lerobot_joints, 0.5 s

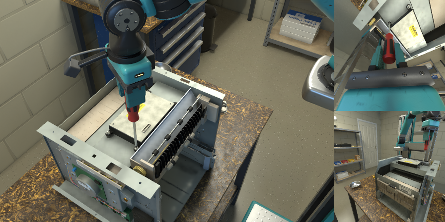R joints -50 39 69 0 72 -12, 588 325 500, 0 0 -100, 89 -46 0, 27. Torso joints 904. Camera 278 664 941, 38 -57 -73, -83 -55 0
{"j1.pos": -49.8, "j2.pos": 39.3, "j3.pos": 69.1, "j4.pos": -0.4, "j5.pos": 71.5, "j6.pos": -12.5, "grip.pos": 28, "t1.pos": 903.6}

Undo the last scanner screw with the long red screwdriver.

{"j1.pos": -50.3, "j2.pos": 39.8, "j3.pos": 68.3, "j4.pos": 0.3, "j5.pos": 71.9, "j6.pos": 53.6, "grip.pos": 18, "t1.pos": 903.6}
